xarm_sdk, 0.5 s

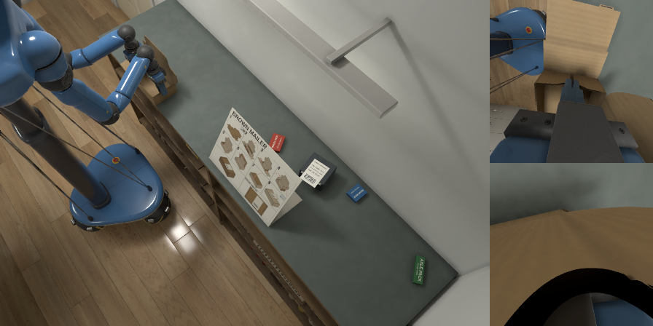R 449 -89 57, 1 -24 -97, 4 -97 24, 23. L 442 114 57, 1 0 -100, 100 3 1, 2. Base. Camera 80 -1268 1574, 26 37 -89, 79 -61 -2
right.set_servo_cartesian([448.5, -88.7, 56.7, 166.4, -0.2, 2.5])
right.set_gripper_position(212)
left.set_servo_cartesian([442.3, 114.0, 57.4, 179.5, 0.2, 91.8])
left.set_gripper_position(19)
base.move(0.0, 0.0, 0.0)

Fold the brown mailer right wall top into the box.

right.set_servo_cartesian([449.8, -92.5, 55.4, 171.1, 0.3, 2.4])
right.set_gripper_position(80)
left.set_servo_cartesian([441.6, 114.3, 51.4, 179.8, 0.3, 91.7])
left.set_gripper_position(63)
base.move(0.1, 0.2, 0.0)
